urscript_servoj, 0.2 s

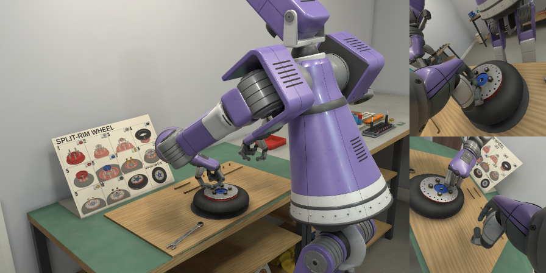R joints 43 68 -61 130 34 -51 38, 356 -176 121, -1 0 -100, 87 50 -1, 9, tips 17 30 106, 18 64 108, 6 43 74, -10 40 66. L joints 66 16 -70 61 99 -90 -99, 389 13 67, -14 -5 -99, 74 66 -13, 1, tips 17 -35 106, 19 -58 108, 7 -44 64, -10 -42 57. Torso joints 515. Base. Camera -591 967 709, 69 -65 -31, -70 -71 -5
servoj([0.7487, 1.1804, -1.0638, 2.2727, 0.5989, -0.8945, 0.6705]) # right
rq_move(231) # right
set_thumb([0.017, 0.030, 0.106]) # right
set_index([0.018, 0.064, 0.108]) # right
set_middle([0.006, 0.043, 0.074]) # right
set_ring([-0.010, 0.040, 0.066]) # right
servoj([1.1538, 0.2719, -1.2186, 1.0611, 1.7266, -1.5645, -1.7363]) # left
rq_move(252) # left
set_thumb([0.017, -0.035, 0.106]) # left
set_index([0.019, -0.058, 0.108]) # left
set_middle([0.007, -0.044, 0.064]) # left
set_ring([-0.010, -0.042, 0.057]) # left
set_torso([0.515])
set_base([0.000, 0.000, 0.0000])

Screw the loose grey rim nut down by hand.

servoj([0.7480, 1.1812, -1.0635, 2.2751, 0.5973, -0.8949, 0.6723]) # right
set_thumb([0.017, 0.030, 0.107]) # right
set_middle([0.006, 0.043, 0.073]) # right
set_ring([-0.010, 0.040, 0.065]) # right
servoj([1.2120, 0.1504, -1.2778, 0.8978, 1.6919, -1.7367, -2.0464]) # left
rq_move(255) # left
set_thumb([0.018, -0.043, 0.102]) # left
set_index([0.020, -0.049, 0.103]) # left
set_middle([0.007, -0.045, 0.063]) # left
set_ring([-0.010, -0.041, 0.057]) # left
set_base([0.000, 0.000, -0.0001])
